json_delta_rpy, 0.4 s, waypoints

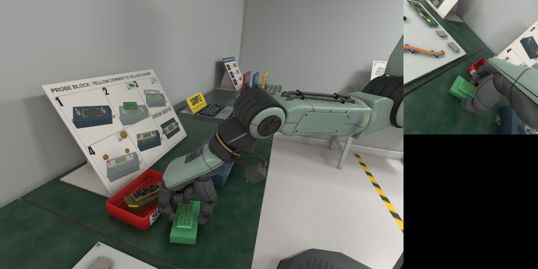R 424 468 21, 0 0 -100, 84 55 0, 27, tips 19 23 149, 20 87 150, 8 52 84, -13 49 75. Camera 206 703 353, 56 -72 -40, -78 -62 3

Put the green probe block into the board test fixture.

{"arm": {"position": {"x": -0.5, "y": 0.6, "z": 6.1}, "rotation": {"roll": 0.2, "pitch": 0.3, "yaw": 14.9}, "grip": 0.10, "thumb": {"thumb_x": 2.1, "thumb_y": 19.9, "thumb_z": -4.1}, "index": {"index_x": 2.6, "index_y": -19.9, "index_z": -4.0}, "middle": {"middle_x": 0.0, "middle_y": 0.0, "middle_z": -6.0}, "ring": {"ring_x": 0.0, "ring_y": 1.1, "ring_z": -4.5}}}
